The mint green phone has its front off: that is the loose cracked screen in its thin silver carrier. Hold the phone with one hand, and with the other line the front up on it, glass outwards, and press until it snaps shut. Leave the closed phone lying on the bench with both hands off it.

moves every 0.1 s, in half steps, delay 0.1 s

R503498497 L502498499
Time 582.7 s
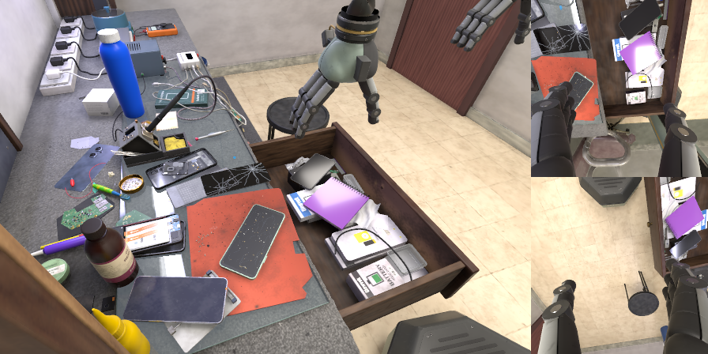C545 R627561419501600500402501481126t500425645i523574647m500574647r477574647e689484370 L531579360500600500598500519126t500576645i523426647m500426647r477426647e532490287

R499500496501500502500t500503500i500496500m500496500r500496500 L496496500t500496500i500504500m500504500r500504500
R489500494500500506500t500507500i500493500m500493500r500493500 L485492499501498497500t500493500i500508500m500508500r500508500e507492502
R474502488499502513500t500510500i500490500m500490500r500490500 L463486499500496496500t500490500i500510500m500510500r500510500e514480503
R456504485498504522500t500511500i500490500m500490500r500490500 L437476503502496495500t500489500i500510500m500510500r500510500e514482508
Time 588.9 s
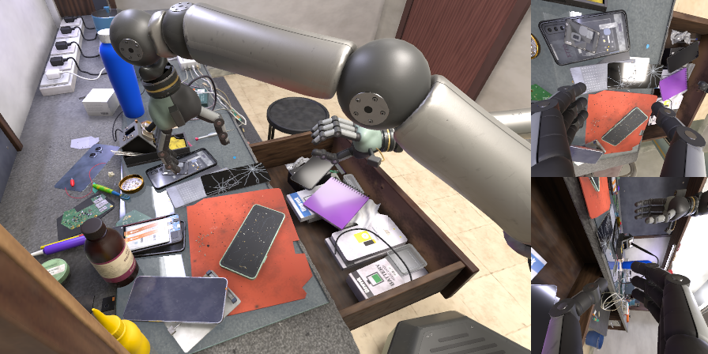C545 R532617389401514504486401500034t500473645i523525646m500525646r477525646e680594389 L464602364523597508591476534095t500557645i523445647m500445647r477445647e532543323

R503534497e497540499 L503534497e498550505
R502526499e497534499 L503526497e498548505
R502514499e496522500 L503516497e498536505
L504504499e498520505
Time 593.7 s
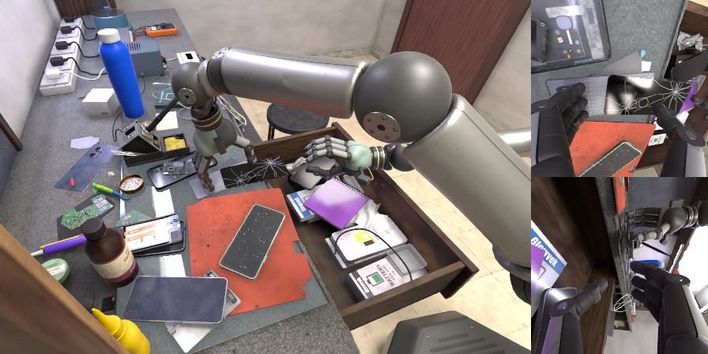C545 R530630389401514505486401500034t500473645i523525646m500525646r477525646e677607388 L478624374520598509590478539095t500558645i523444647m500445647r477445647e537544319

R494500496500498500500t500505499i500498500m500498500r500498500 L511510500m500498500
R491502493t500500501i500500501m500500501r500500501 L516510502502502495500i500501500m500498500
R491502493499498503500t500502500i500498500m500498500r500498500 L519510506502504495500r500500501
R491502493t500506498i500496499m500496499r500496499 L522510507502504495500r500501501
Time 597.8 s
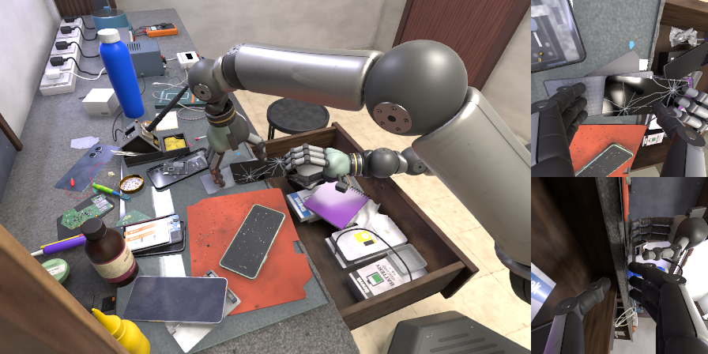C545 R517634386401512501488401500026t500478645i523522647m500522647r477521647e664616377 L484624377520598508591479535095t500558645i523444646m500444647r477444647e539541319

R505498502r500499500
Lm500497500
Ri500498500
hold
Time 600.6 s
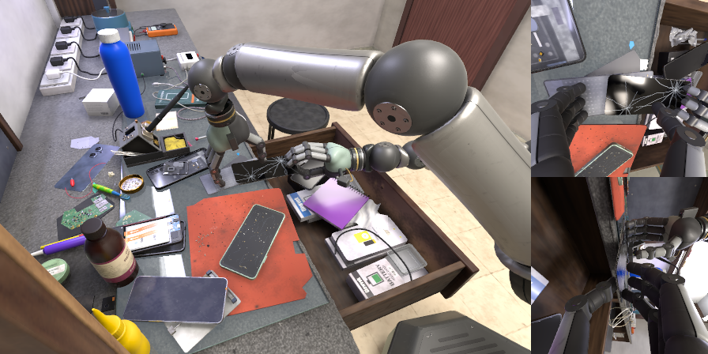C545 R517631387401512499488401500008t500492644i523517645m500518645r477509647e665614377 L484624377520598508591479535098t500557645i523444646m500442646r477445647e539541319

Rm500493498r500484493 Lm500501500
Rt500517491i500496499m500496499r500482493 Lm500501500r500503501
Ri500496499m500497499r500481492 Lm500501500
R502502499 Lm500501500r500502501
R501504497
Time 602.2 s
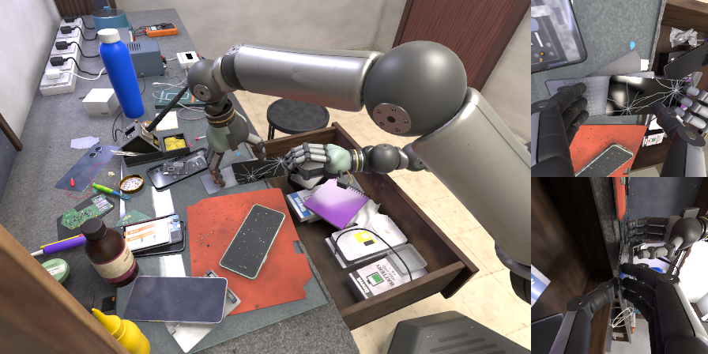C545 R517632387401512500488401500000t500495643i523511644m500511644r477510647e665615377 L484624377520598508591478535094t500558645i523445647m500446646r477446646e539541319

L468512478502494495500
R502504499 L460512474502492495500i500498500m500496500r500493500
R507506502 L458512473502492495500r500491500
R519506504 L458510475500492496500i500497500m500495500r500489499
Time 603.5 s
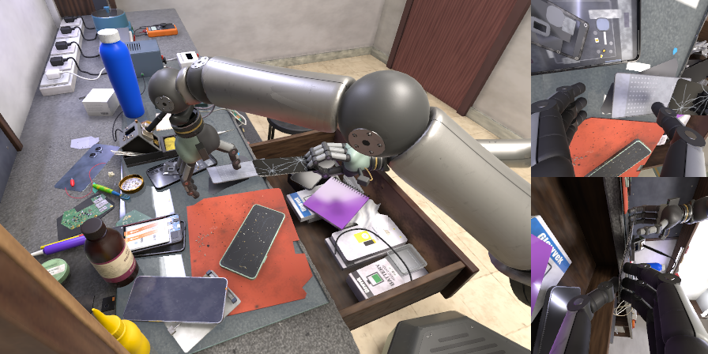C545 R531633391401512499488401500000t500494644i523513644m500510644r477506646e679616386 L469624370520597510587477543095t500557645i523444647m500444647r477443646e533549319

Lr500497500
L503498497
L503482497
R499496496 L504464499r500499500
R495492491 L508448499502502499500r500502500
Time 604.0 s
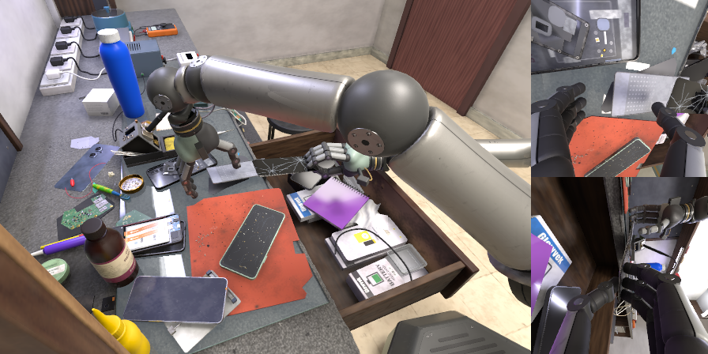C545 R530633391401512499488401500000t500494644i523513644m500510644r477506646e679616386 L469622369521597511587476543096t500558645i523444647m500443647r477440646e533549319

R486492486t500516491i500490496 L515454499500506500500m500501500r500504500
R477496479 L520470501500508500500
R470498473 L520486503500508500500e506496511
R467496470 L520494501500508500500
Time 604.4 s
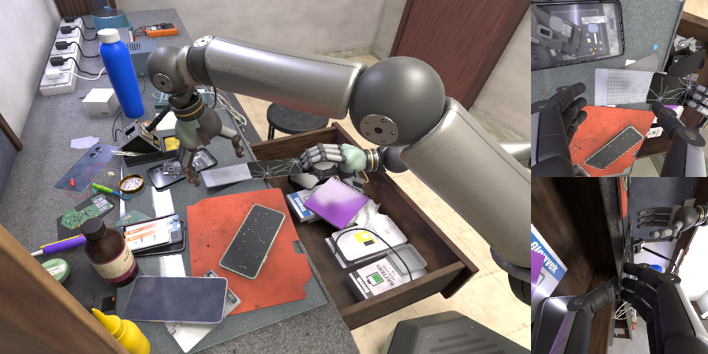C545 R526632387401512499488401500000t500494644i523513644m500510644r477506646e675616384 L472614370522597510589476540096t500557645i523444647m500444647r477443646e536545319

R470494473 L518500502500506500500
R478496481 L511506500
R487498488 L506512500
R495498493 L502520499
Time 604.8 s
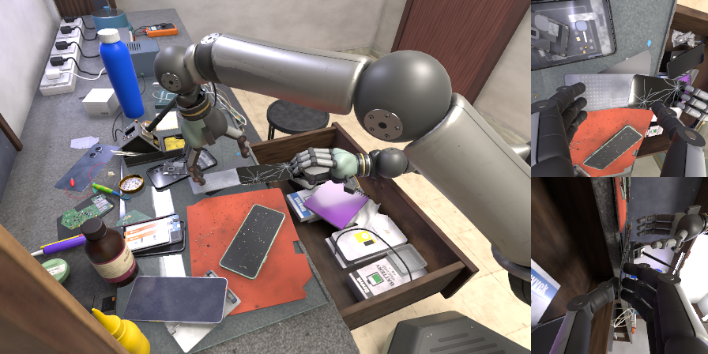C545 R520632382401512499488401500000t500494644i523513644m500510644r477506646e669616380 L475615371522597509590476537096t500557645i523444647m500444647r477444646e537544319

L502524499
L503524497
L503524497
R504502499 L504522499
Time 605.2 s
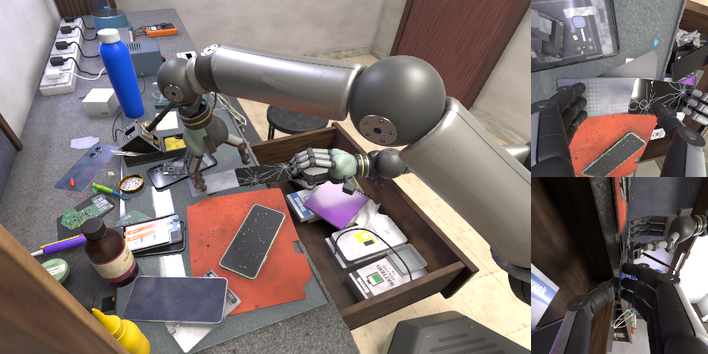C545 R520632382401512500488401500000t500494644i523512644m500510644r477507647e668616379 L475621371522597509590476537096t500557645i523444647m500444647r477444646e536545319

L502522499
R501504497 L502516499
L504514499r500500501
L502514499m500499500
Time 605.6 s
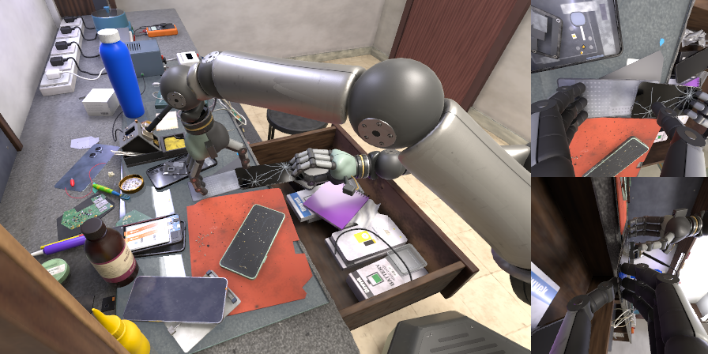C545 R520632382401512500488401500000t500494644i523511644m500510644r477508647e668616379 L474624371521597509590477537095t500557645i523444647m500445647r477444646e535546319

hold
Rt500515492i500493497m500496498r500482492
Lm500498500
R504500500
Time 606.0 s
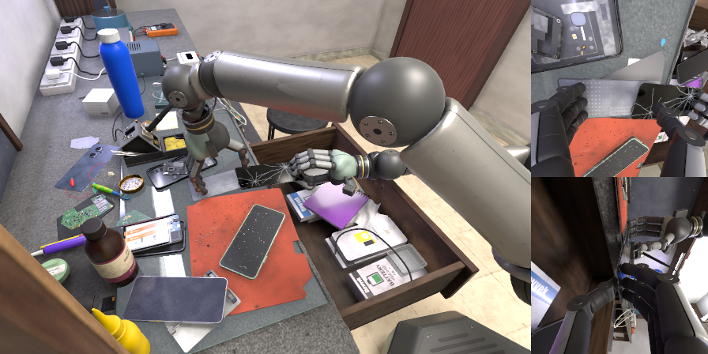C545 R520632382401512500488401500000t500494644i523511644m500510643r477508647e668616379 L474624371520598508590479537095t500558645i523444647m500445646r477445646e536546320

R513502501 L503514497r500499502
R534502506
R571502518e568502543 Lm500497500r500498502
R584502524e582500546 L504516499
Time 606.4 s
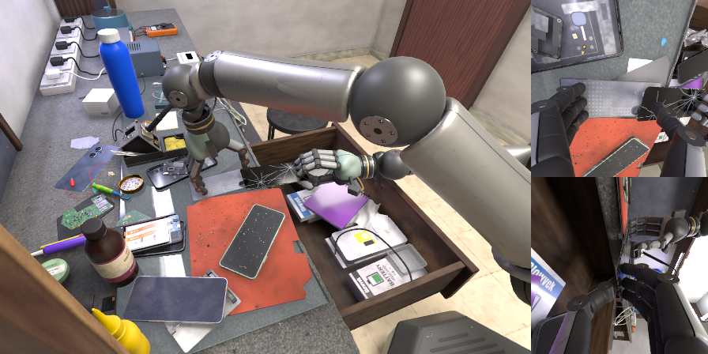C545 R525633383401512500488401500000t500494644i523511644m500510643r477508647e671617381 L474624371520598508590479537096t500558645i523444647m500444647r477446647e536546320

R563502519 Lm500499500
R534502511 Lr500491500
Ri500494497 Lr500490499
R502498499t500517492i500491497m500496499 Lm500501500r500489499
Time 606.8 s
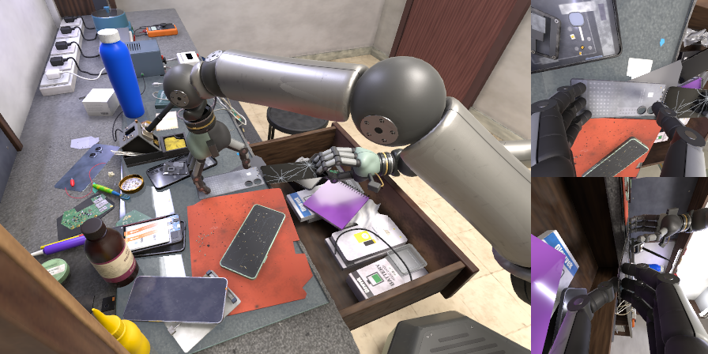C545 R536633386401512500488401500000t500494644i523511644m500509643r477506647e684618388 L475624371520598507590479537097t500558645i523444647m500443647r477450648e536546320

Lr500488499
Lr500486499
R500498500 Lr500485499
Lr500484498
R498498501 Lr500483498
Lr500482498
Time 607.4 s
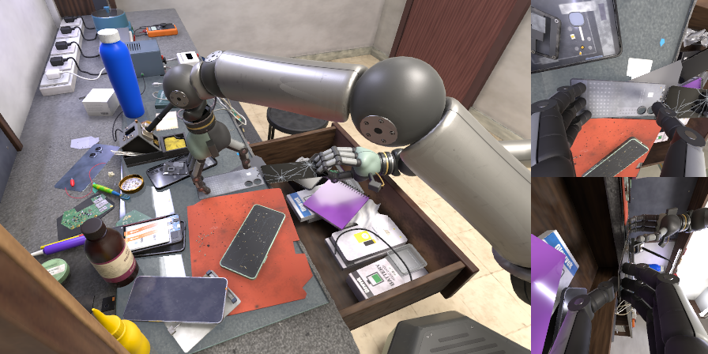C545 R536633386401512499488401500000t500494645i523511644m500509643r477506647e684618388 L475624371520598508590479537097t500558645i523444647m500443646r477450647e536546320

Lr500481498
Lr500480497
Lm500502501r500479497
Lr500479496
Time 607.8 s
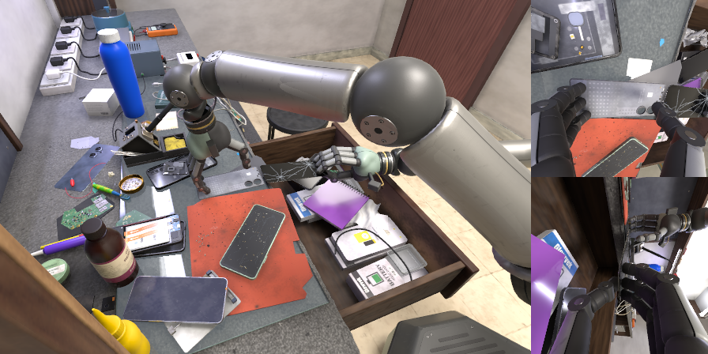C545 R536633386401512499488401500000t500494645i523512644m500509643r477506647e684617388 L475624371520598508590478537097t500558645i523444647m500443646r477449647e536546320

R502494499 Lr500478496
R504486500 L499514496
R507478497 L496514495
R510472492 L493514494m500501500
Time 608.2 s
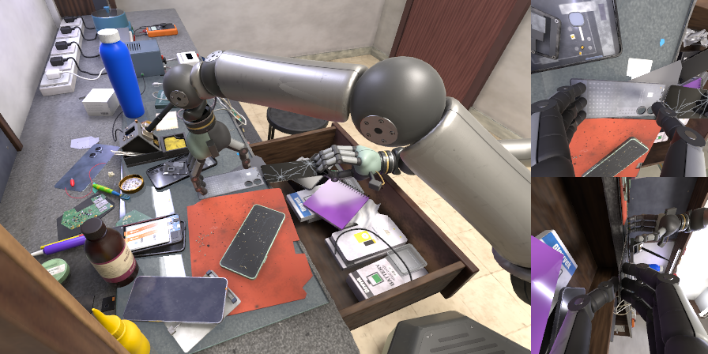C545 R536632386401512499488401500000t500494645i523512644m500509643r477506647e684617388 L475624371520598508590479537095t500558645i523444647m500444647r477442646e536546320

R513466484i500490495m500496498r500485493 L486514490504498494500r500487498
R516466481 L479514489504494494500r500491499
R515472484 L472514487504492494500m500498500r500494500
R512478487e509486507 L469512486503492497500m500494500r500509502
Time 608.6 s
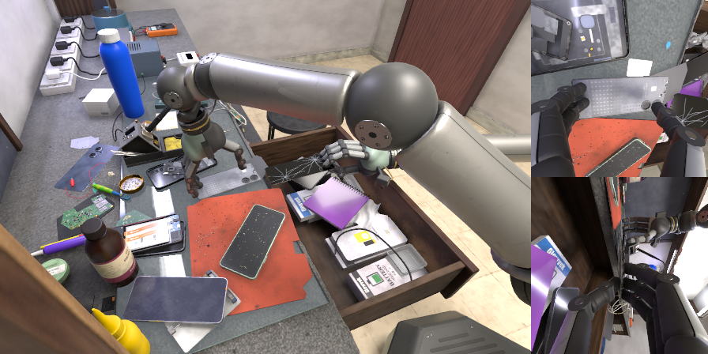C545 R539625384401512500488401500000t500494645i523512644m500510643r477506647e687614390 L472624370520598508589478539090t500557645i523447647m500450647r477430644e534548320

R507486491 L466512485502490495500i500496500m500492500r500514502
L466510483502490495500m500493500r500513502
L466512479502490495500i500496500r500510501
L470512477500490496500i500496500m500493500r500504501
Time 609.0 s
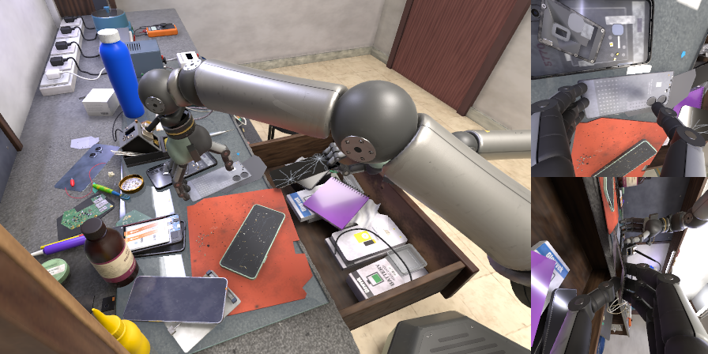C545 R541622382401513499487401500000t500494645i523512644m500510644r477506647e688612391 L464624368520597511587478545092t500557645i523446647m500447647r477441646e531554321

L475512480500492496500i500496500r500501500
L478510481i500498500
L483510483m500494499r500497500
L490510485r500496500
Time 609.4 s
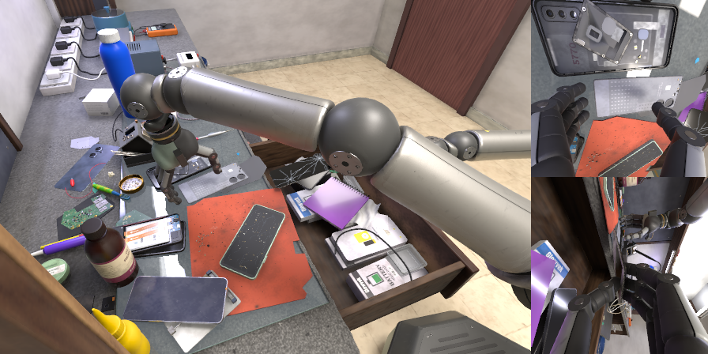C545 R541622382401512499488401500000t500494645i523512644m500510644r477506647e689612391 L458624365519597512584478549094t500558645i523444647m500446647r477447647e528560321

R502500499 Lm500493499
Lr500495500
R502498499 L502510493
hold
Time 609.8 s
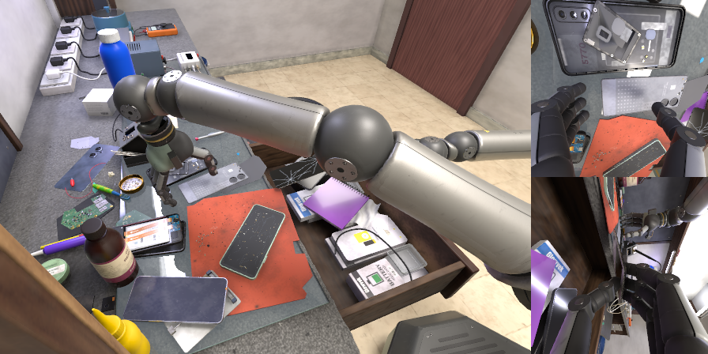C545 R541622382401512499488401500000t500494645i523512644m500510644r477506647e689612391 L457624363519597512584478549097t500558645i523444647m500443646r477446647e528562321

L502510495r500494499
hold
R500498496 L502506495m500497500r500493499
R505494490501502502500 L502496495
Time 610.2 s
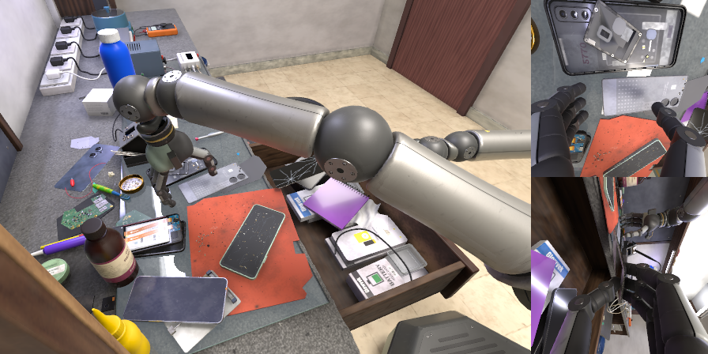C545 R541622382401512499488401500000t500494645i523512644m500510644r477506647e689612391 L456624363519597511584478549097t500557645i523444647m500443646r477444646e527562321

R509488484 L506486498501498497500t500503500i500495500m500495500r500493500
R513484478500504504500 L514474503t500506500i500492500m500492500r500492500
R516482475500506504500 L529468515500496504500t500509500i500491500m500492500
R517482472501504504500 L549482528494494511500t500511500i500491500m500492500r500494500
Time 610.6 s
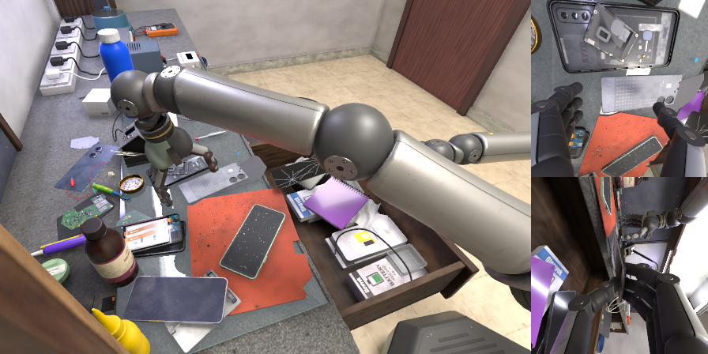C545 R542620378401511502489401501000t500494645i523512644m500510644r477506647e690613392 L457621364520597512583477550106t500561645i523438647m500436646r477436646e528560321

R516482475501504504500 L564494540489492515500t500509500i500492500m500493500r500494500
R514488480t500515492i500489495m500495498 L571500546487492518500t500508500i500494500m500495500r500495501
R509490484499504503500 L568500545490492519500i500495500m500496500r500495500
L564502540489492517500t500505500
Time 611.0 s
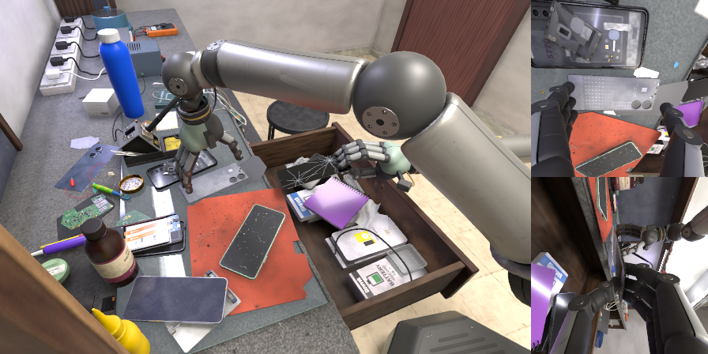C545 R545617374401509505491400501000t500494645i523512644m500510644r477506647e691614392 L470620373508600505582491556126t500572645i523428647m500428646r477428646e538545322

L553508533490494514500
L534520521495496508500
L516526509
L504526500e485518506
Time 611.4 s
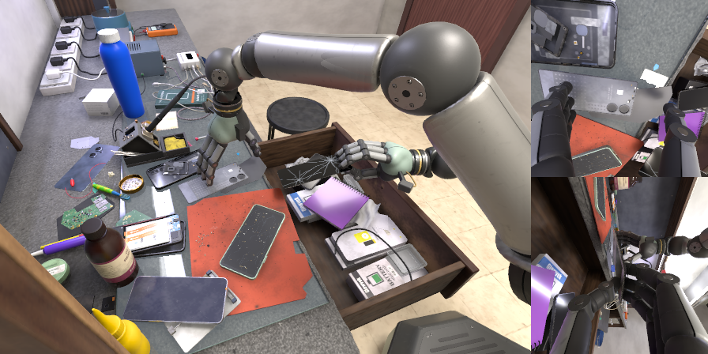C545 R545617373401508506492400501000t500494645i523512644m500510644r477506647e691615392 L479624379499600499580501560126t500576645i523426647m500426646r477426646e545539325

R501498497 L502522499
L504518499
L504512499
hold
